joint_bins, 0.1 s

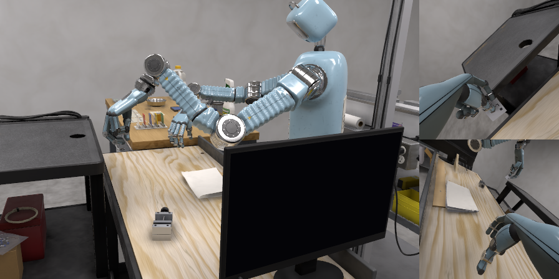R joints 62 24 -37 49 89 -80 -66, 575 -16 96, -7 -14 -99, 0 99 -14, 81, tips 16 40 127, 25 137 127, 6 138 127, -11 139 122, -28 141 106. L joints 35 51 16 89 26 -105 26, 522 505 245, -22 -16 -96, -76 -60 27, 0, tips 17 -82 125, 27 -99 129, 5 -97 129, -10 -63 72, -21 -60 65. Torso joints 485. Camera -169 1415 562, 39 -88 -27, -91 -41 3

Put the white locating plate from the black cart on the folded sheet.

128 128 128 129 128 128 128 192 128 128 128 128 128 128 128 128 128 128 128 128 128 128 128 122 128 121 143 135 123 141 0 128 128 128 128 128 128 128 128 128 128 128 128 128 128 128 128
